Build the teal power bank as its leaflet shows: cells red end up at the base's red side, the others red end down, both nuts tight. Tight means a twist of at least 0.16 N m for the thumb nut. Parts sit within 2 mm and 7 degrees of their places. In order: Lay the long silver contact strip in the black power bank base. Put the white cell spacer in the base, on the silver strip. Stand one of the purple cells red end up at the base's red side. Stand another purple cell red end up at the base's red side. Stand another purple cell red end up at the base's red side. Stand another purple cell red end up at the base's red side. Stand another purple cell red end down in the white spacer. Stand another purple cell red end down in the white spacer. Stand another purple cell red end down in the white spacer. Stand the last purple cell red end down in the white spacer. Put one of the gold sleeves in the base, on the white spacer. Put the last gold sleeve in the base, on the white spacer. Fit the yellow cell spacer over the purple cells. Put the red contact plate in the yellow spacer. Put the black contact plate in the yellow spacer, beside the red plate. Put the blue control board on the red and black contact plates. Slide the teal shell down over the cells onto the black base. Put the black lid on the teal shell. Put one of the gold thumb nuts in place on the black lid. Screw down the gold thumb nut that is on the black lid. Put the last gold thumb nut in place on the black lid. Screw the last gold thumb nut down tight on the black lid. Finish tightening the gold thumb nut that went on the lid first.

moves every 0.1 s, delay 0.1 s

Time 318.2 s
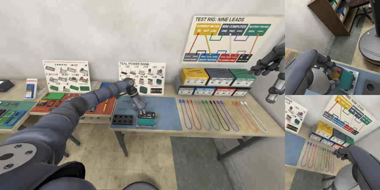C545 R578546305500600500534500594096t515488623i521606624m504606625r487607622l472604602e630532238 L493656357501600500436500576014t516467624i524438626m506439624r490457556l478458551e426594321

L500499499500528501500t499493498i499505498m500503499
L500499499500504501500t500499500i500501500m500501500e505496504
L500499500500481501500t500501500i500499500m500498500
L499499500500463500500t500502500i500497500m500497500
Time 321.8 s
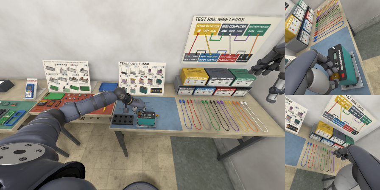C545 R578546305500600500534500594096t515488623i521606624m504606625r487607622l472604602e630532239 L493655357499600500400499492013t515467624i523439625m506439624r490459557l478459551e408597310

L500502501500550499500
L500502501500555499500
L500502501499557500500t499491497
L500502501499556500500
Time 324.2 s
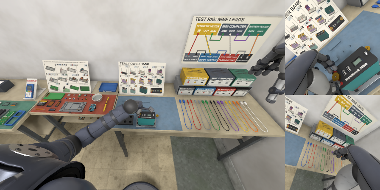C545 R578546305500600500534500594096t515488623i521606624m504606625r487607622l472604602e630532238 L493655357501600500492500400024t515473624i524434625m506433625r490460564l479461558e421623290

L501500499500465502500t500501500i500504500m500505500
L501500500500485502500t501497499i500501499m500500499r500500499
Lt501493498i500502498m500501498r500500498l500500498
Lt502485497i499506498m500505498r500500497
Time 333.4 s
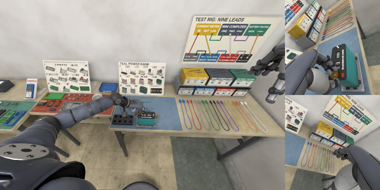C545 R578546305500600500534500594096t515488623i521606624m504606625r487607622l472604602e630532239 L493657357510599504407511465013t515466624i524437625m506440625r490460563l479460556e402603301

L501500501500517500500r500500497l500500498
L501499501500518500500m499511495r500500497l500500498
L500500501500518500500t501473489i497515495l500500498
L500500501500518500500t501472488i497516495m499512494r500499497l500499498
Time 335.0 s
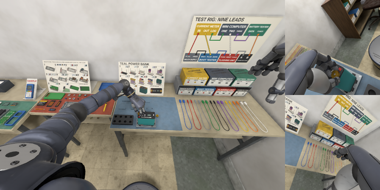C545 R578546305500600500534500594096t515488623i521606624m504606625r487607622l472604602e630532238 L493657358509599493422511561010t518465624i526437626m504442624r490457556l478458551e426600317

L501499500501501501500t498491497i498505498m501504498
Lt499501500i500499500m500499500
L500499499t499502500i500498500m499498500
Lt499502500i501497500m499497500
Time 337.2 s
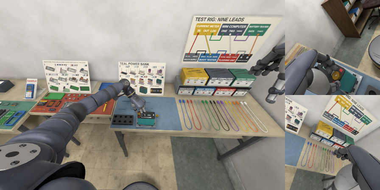C545 R578546305500600500534500594096t515488623i521606624m504606625r487607622l472604602e630532238 L493656357508599494418510556026t516474624i524432626m506432625r490460566l479461560e424600317

L499500499500482499500
L499500499500482499500e480501490
L499500499500483500500
L500500500500483500500
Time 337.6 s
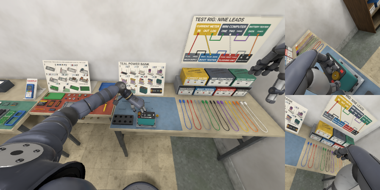C545 R578546305500600500534500594096t515488623i521606624m504606625r487607622l472604602e630532239 L493656357510599497406511533026t516474624i524432626m506432625r490460566l479461560e417601312

L500500500500482500500
L500500499500482500500
L500500499500482500500
L499500499500483500500
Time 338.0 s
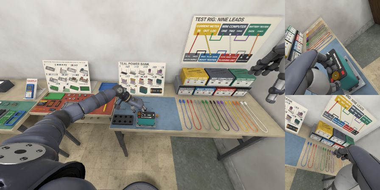C545 R578546305500600500534500594096t515488623i521606624m504606625r487607622l472604602e630532238 L493656357510599499401510507026t516474624i524432626m506432625r490460566l479461560e410602308

L500500499500483500500
L500500499501482500500
L500500499501482500500
L500500499500483500500
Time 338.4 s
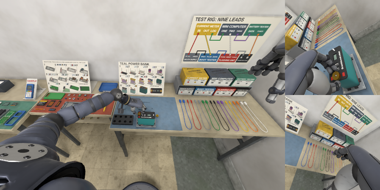C545 R578546305500600500534500594096t515488623i521606624m504606625r487607622l472604602e630532238 L493656357510599502402510481026t516474624i524432626m506432625r490460566l479461560e405601304

L500500500500484499500
L500502500500490499500
L500503500500496500500
hold
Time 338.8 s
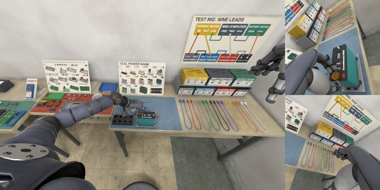C545 R578546305500600500534500594096t515488623i521606624m504606625r487607622l472604602e630532239 L493656357510599504407511464026t516474624i524432626m506432625r490460566l479461560e402602301

hold
hold
Lt499496501i500506500m500504501
hold
Lt500495500i500506500m500505500
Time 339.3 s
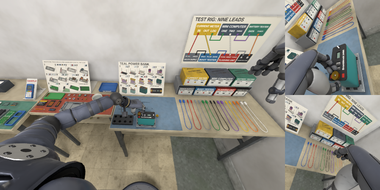C545 R578546305500600500534500594096t515488623i521606624m504606625r487607622l472604602e630532238 L493657357510599504408510463025t515473624i524433626m506433625r490460566l479461560e402602301

Lt500494500i500501500m500506500
Lt500498499m500506499
Lm500505500
L500500500500504500500t501491497i499506498m500503498
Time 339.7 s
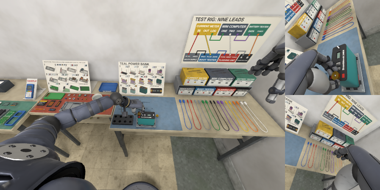C545 R578546305500600500534500594096t515488623i521606624m504606625r487607622l472604602e630532239 L493657357510599504408510463017t515470625i524436626m506440626r490460566l479461560e402602301

L500501500500511500500t502478493i498513496m499509496r500499498l500500498
L499501500500516500500t503471489i498516495m499512494r500500497l501500497
L500500500500518500500
L500500501500518500500t501473489i497516494m500511494r500500497l501500497
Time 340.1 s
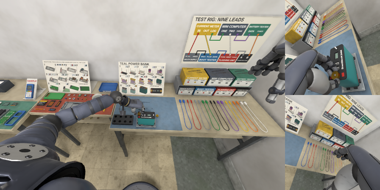C545 R578546305500600500534500594096t515488623i521606624m504606625r487607622l472604602e630532239 L493657357510599503403510476013t516467624i524437626m506441625r490460564l479461558e403601303

L501499501500518500500t500472488i496517494m500512494r500500497
L501499500500518500500t499468485i496519492m500513493l500500497
L501500500500518500500t499465483i497522491m500514493r500500497
L500499500500518500500t499464482l500500498
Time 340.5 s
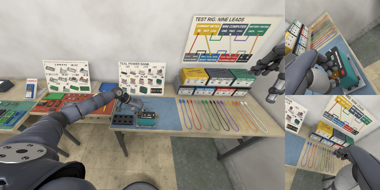C545 R578546305500600500534500594096t515488623i521606624m504606625r487607622l472604602e630532238 L493657357510599500401510506011t517466624i523436626m506444624r491460561l479461555e409602308

L500499500500518500500t503469486m499507497r500499497l500499498
L500500500500517500500t504469485i494524490
L500500500500517500500t505468484i493525490m499506497r499499498
L500499500500518500500r499499499l500499499
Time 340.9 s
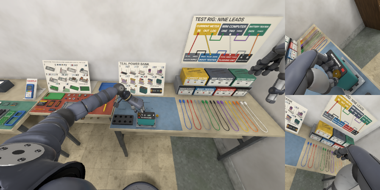C545 R578546305500600500534500594096t515488623i521606624m504606625r487607622l472604602e630532238 L493657358510599497404511528006t514464623i525436626m505449622r491459558l479460552e414601311

L501499501500518500500i498527489m500504498r499499499
L501500501500518500500t503469485m500501499r500499499l500499499
L501500500500518500500t501474489i505525491m501496502r500499499l500499499e518493513
L501499499500514500500t500470487i505527490m501497502r500499499
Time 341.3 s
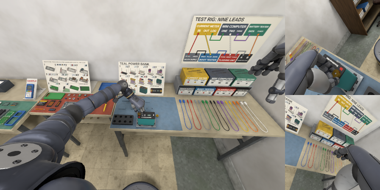C545 R578546305500600500534500594096t515488623i521606624m504606625r487607622l472604602e630532238 L493657358509599495415511551007t517465624i515434626m505451621r490458557l478459552e422600315

Lt499467484i503529489m501498502r500498499
Lt497482493i499515495m500499500r500499500
L499500498500501500500t499500500i499500500m500500499r500501500
Lt499501500i500499500m500498500
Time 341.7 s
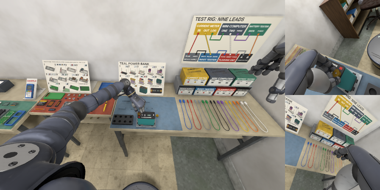C545 R578546305500600500534500594096t515488623i521606624m504606625r487607622l472604602e630532238 L493656358508599494422510561008t519465624i517434626m505451621r490457556l478458551e425598318

Lt499503500i499498500m500497500
Lt499504500i499497500m500495501
Lt498506499i501496499m500490502r500501502l500501502
Lt498505500i501499499m500485505r500501503l500501503
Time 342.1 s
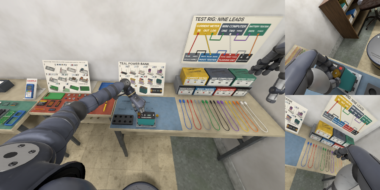C545 R578546305500600500534500594096t515488623i521606624m504606625r487607622l472604602e630532238 L493656358508599494422510562012t518468624i518431627m505450620r490458556l478459551e425598318

Lt498503500i503503499m501483506r500501507l501503504
Lt498503501i504503500m501481506l501501505
Lm501490502l501501503
L500499500t499501500i503501500m500499500r500500502l500501503
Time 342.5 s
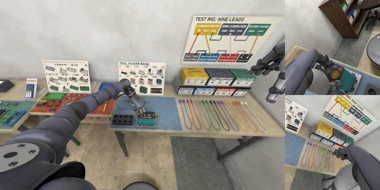C545 R578546305500600500534500594096t515488623i521606624m504606625r487607622l472604602e630532239 L493656358508599494422510562026t516473624i521431626m506432626r490460562l479461555e425598318

L500497499m500505499r500500502l500500502
L500497499r500500502l500500502
Lr500500502
L500499500l500500501
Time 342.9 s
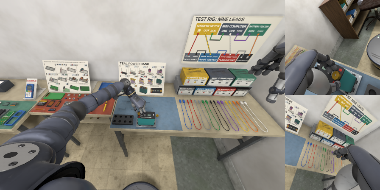C545 R578546305500600500534500594096t515488623i521606624m504606625r487607622l472604602e630532238 L493656357508599494422510562027t515474624i524432626m506432625r490460565l479461558e425598318

hold
hold
L500500500500493500500
L499500500500486500500
L499500499500483500500
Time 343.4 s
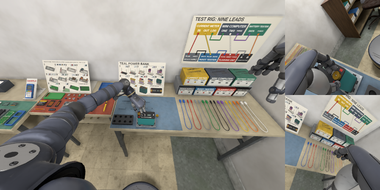C545 R578546305500600500534500594096t515488623i521606624m504606625r487607622l472604602e629532238 L493655357508599494418510556027t515474624i524432626m506432625r490460566l478461559e424599317

L499500499500482499500
L500500499500482499500
L500500499500482500500
L500500499500482500500
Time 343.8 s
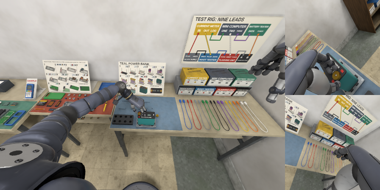C545 R578546305500600500534500594096t515488623i521606624m504606625r487607622l472604602e630532239 L493655357510599497405510530027t515474624i524432626m506432625r490460566l478461559e414600312

L500500499500483500500
L499500499500483500500
L499500499500482500500
L499501500500482500500
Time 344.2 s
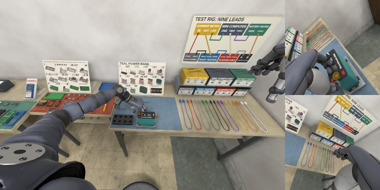C545 R578546305500600500534500594096t515488623i521606624m504606625r487607622l472604602e630532239 L493655357510599499401510508027t515474624i524432626m506432625r490460566l478461559e409601308

L500500500500483500500
L500500499500483500500
L500500499500482500500
L500500499501482500500e490497494
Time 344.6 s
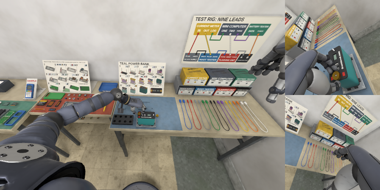C545 R578546305500600500534500594096t515488623i521606624m504606625r487607622l472604602e630532239 L493656357510600502402510482027t515474624i524432626m506432625r490460566l478461559e404600305

L500500499501484499500
L500502499500490499500
L501503500
L501502500
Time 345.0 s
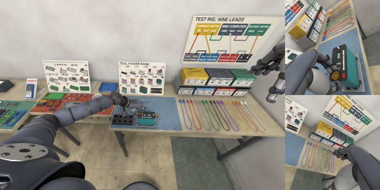C545 R578546305500600500534500594096t515488623i521606624m504606625r487607622l472604602e630532239 L493656357510599504407511464027t515474624i524432626m506432625r490460566l478461559e401600302

hold
Lt500496500i500506500m500504500
Lm500505500
Lt500496500i500507500m500505500
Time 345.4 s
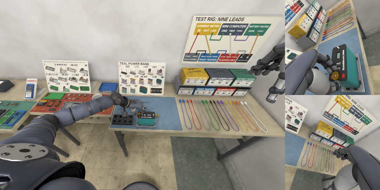C545 R578546305500600500534500594096t515488623i521606624m504606625r487607622l472604602e630532238 L493656357510599504407511464023t515472624i524435626m506434625r490460566l478461559e401600302

Lt500496500i500507499m500505500
L500500500500501500500t500499500i500502499m500505500
L499501500500507501500t500501500m500505500
L499501500500514501500m500505500
